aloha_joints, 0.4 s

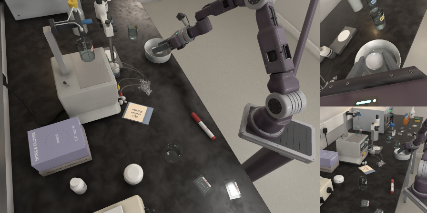R joints 48 52 21 89 69 16 85, 634 -242 45, 73 5 -68, -8 -98 -16, 56. Camera 370 513 738, 15 -53 -83, -92 -38 8
[0.838, 0.900, 0.361, 1.548, 1.210, 0.272, 1.485, 0.51]

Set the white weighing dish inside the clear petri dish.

[0.854, 0.935, 0.385, 1.543, 1.227, 0.254, 1.443, 0.49]
